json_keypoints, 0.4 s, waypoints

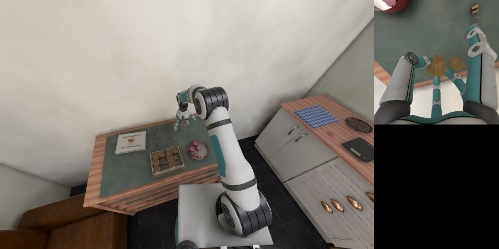R 675 193 133, 1 0 -100, 86 52 1, 36, tips 0 -26 146, 90 -29 145, 15 21 146, -15 21 146, -96 -31 142. Base. Camera 20 186 899, 64 -2 -77, -3 -100 0
{"arm": {"points": [673.9, 192.3, 252.9, 651.1, 178.4, 132.7, 698.9, 207.1, 133.2], "thumb": [0.0, -25.8, 145.7], "index": [90.0, -29.1, 144.9], "middle": [15.4, 21.4, 146.2], "ring": [-14.9, 20.6, 145.8], "little": [-96.3, -31.2, 141.9]}, "base": [0.0, 0.0, 0.000]}

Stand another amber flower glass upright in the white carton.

{"arm": {"points": [580.0, 211.9, 252.8, 562.2, 202.2, 132.7, 599.1, 221.9, 132.9], "thumb": [0.0, -12.3, 139.1], "index": [89.3, -28.6, 145.5], "middle": [7.4, 9.4, 139.2], "ring": [-6.3, 9.7, 139.8], "little": [-89.0, -29.5, 144.8]}, "base": [0.5, 0.5, 0.000]}
